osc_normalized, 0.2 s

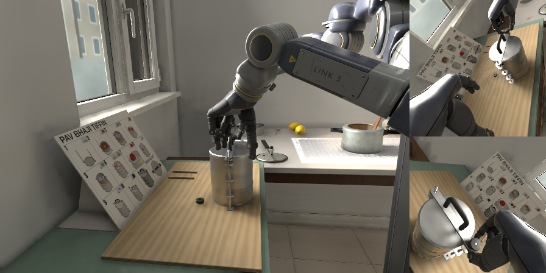R 434 -78 191, 3 1 -100, 91 41 3, 14, tips 16 26 124, 16 65 125, 7 45 64, -10 43 57, -22 41 52. L 401 234 247, 0 0 -100, -71 70 0, 84, tips 15 3 124, 23 -96 125, 7 -97 126, -10 -40 66, -21 -39 60. Base. Camera 354 830 429, 18 -95 -25, -98 -18 -5

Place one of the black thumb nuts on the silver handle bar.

[0.000, 0.000, 0.000, 0.000, 0.000, 0.000, 0.67, -0.057, 0.015, -0.002, 0.056, -0.015, -0.002, 0.000, 0.000, 0.008, 0.000, 0.000, 0.008, 0.000, 0.000, 0.000, 0.000, 0.000, 0.000, 0.000, 0.000, 0.000, -0.75, 0.000, 0.000, 0.000, 0.000, 0.000, 0.000, 0.000, 0.000, 0.000, 0.000, 0.000, 0.000, 0.000, 0.000, 0.000, 0.000, 0.000, 0.000]
